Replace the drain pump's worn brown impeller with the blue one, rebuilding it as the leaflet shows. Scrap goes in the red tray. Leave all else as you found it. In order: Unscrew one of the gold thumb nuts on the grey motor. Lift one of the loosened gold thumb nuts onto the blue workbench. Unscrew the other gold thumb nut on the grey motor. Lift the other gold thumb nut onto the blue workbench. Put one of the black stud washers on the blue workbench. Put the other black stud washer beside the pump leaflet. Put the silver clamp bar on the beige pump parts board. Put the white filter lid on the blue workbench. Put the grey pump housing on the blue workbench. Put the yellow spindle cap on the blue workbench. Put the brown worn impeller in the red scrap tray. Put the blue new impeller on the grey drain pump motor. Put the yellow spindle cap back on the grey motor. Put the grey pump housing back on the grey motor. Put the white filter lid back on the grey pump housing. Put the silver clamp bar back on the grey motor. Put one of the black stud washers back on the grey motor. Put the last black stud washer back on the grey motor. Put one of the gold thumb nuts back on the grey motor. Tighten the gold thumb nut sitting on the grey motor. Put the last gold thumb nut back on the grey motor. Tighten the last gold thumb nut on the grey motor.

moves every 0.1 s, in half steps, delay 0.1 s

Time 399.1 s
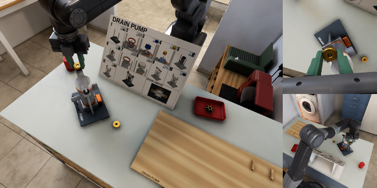C553 R449612365500600499599500487028e521522416

R504500505500618500500
R504500505501618498500
R505500503501618498500
R505500503501618498500
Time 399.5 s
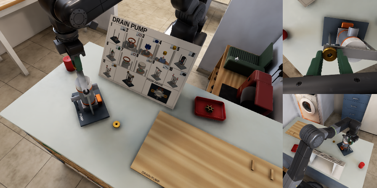C553 R449612365500600500542500409028e521522416

R505500503500618500500
R505500503500618500500
R506500502500618500500
R506500502500618500500
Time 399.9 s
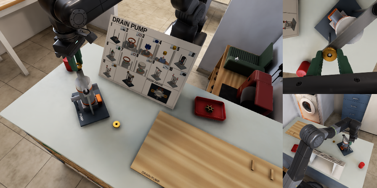C553 R449612366500600500466500406028e521522416

R506500502500618500500
R504500501500618500500
R504500501498618499500
R504500501500618500500
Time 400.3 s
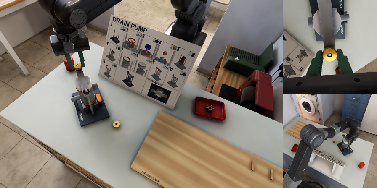C553 R449612366500600500405500468028e521522416

R504500501500618500500
R503500499500610500515
R503500499500568500509
hold
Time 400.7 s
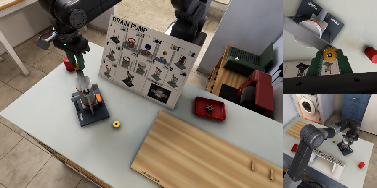C553 R450612366500600500413500550028e521522416

hold
R503498499500500500500
hold
hold
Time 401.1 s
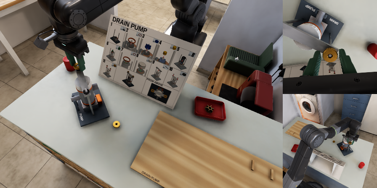C553 R450612365501600500414500551037e521522416

hold
R502498501499450502500
R502498501500400500500
R503498502500384500500
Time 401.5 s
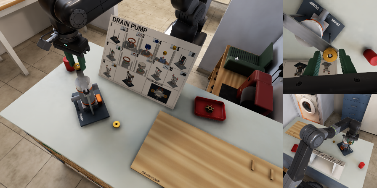C553 R450612365500600500401500517037e521522416

R502500501500384500500
R503498502500382500500
R502498501500382500500
R502498501500382500500
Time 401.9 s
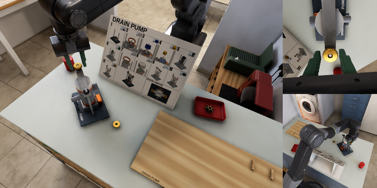C553 R450612366500600501418500443037e521522416

R502498501500382500500
R503498502500382500500
R503498502500382500500
R502498501500382500500
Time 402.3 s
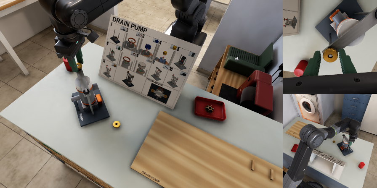C553 R450612366500600500494500400037e521522416

R502498501500382500500
R502498501500382500500
R503498499500382500500
R503498499500382500500
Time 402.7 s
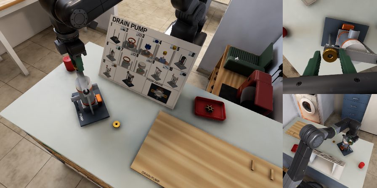C553 R450612366500600500574500433037e521522416

R503498502500382500500
R503498502500384500500
R502498501500384500500
R502498501500382500500
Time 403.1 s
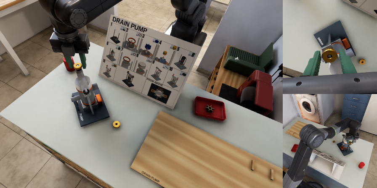C553 R450612366500600500596500526037e521522416

R502498501500382500500
R504498501499382502500
R504498501499382502500
R502498501500382500500
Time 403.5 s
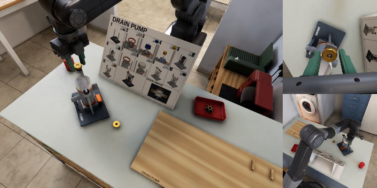C553 R450612366500600500539500592037e521522416

R502498501500382500500
R502500501500382500500
R503498502500390500485
R502498501500432500500
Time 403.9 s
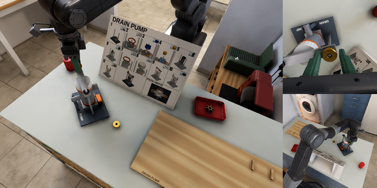C553 R450612366501600500463500593037e521522416

R502498501499476502500
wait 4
R503498502500500500490
hold
hold
R503498502500550500500
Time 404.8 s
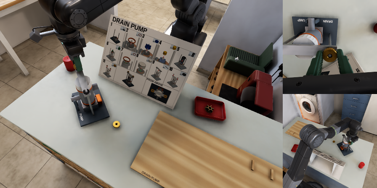C553 R450612365500600500445500584029e521522416

R503498502500600500500
R503498502500618500500
R503498502500618500500
R503498502500618500500
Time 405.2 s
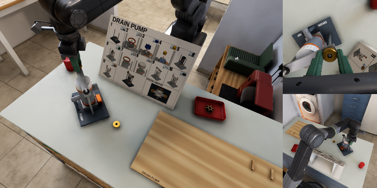C553 R450612365500600500501500600029e521522416

R503498502500620500500
R503498502500620500500
R503498502500620500500
R503498502500620500500
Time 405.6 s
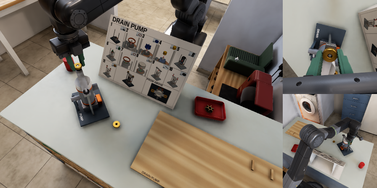C553 R450612365500600500585500553029e521522416

R503498502500618500500
R503498502500618500500
R503498502500620500500
R503498502500620500500
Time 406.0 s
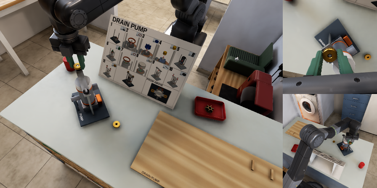C553 R450612365500600500594500467029e521522416

R503498502500620500500
R503498502500618500500
R503498502500618500500
R503498502500620500500
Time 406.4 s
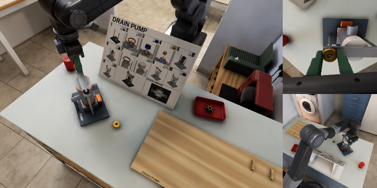C553 R449612365500600500533500406029e521522416

R503498502500620500500
R503498502500620500500
R503498502500612500500
R503498502500570500500
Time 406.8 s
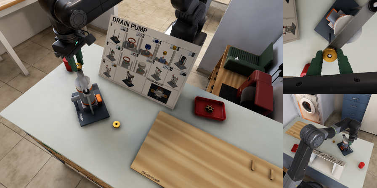C553 R449612365500600500457500410029e521522416

hold
hold
hold
R503498502500502500515
R503498502500502500513
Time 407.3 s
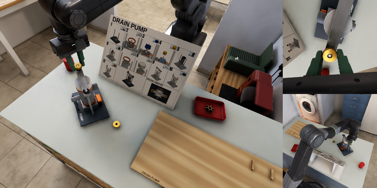C553 R449612365500600500432500427029e521522416

R503498502500500500500
hold
hold
hold
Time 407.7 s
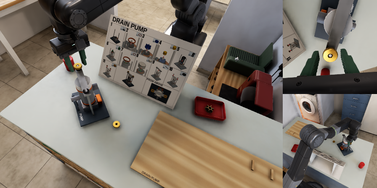C553 R450612366500600500431500427042e521522416

R503488499
R503468499
R512452494500490500500
R525448481500472500500
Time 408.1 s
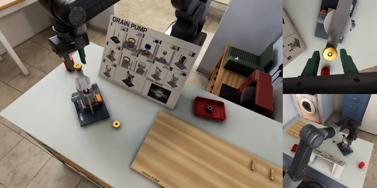C553 R450609365500600500431500427042e521521417

R543452462500456500500
R562462445500444500500
R575476433500438500500
R579496428500436500500
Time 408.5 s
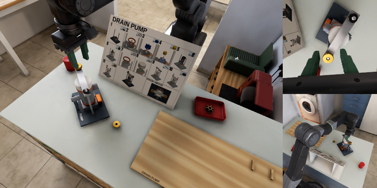C553 R460599356500600500462500408042e530518414

R576518431500436500500
R571538435500438500500
R564556442500438500500
R557572449500436500500
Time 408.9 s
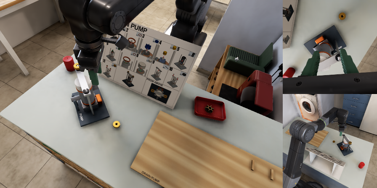C553 R476605340500600500509501400042e536521406

R547584460498436499500
R536592469498438499500
R528598478500438500500
R520602485500436500500
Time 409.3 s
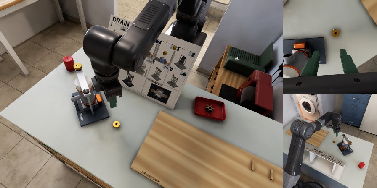C553 R485624332500600501555501416042e537528397

R515598489498438499500
R509592494497444501500
R506576499499454502500
R503552502500468500500
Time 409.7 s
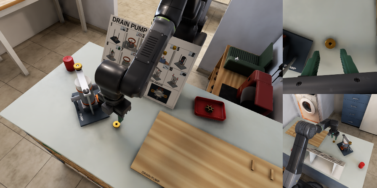C553 R488643329500600500583500445042e536535392

R502528501500482500500
hold
hold
hold
